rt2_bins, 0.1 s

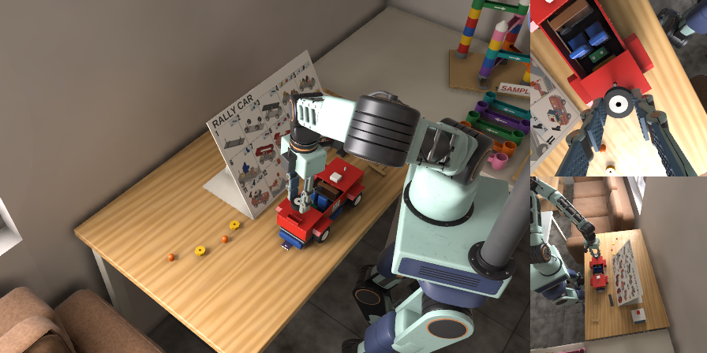R 339 -9 151, 0 1 -100, -75 66 0, 36. Base. Camera 192 845 1138, 18 -66 -73, -96 -28 1

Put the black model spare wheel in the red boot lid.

0 126 126 125 128 127 130 194 128 128 128
